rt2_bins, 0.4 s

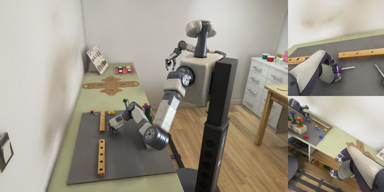R 430 -330 276, -14 14 -98, 70 71 0, 17, tips 15 24 125, 15 70 125, 6 43 74, -10 40 66, -21 39 60. L 432 387 35, 39 -8 -92, -39 -92 -9, 12, tips 15 -26 125, 15 -63 125, 7 -44 69, -10 -40 61, -21 -40 55. Base. Camera -429 1215 806, 54 -74 -41, -80 -60 1

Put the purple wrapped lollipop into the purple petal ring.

0 128 128 128 128 128 128 208 128 128 128 128 128 128 128 128 128 128 128 128 128 128 128 128 128 179 134 135 106 255 128 128 128 128 128 128 128 128 125 128 127 126 127 128 126 128 128 128
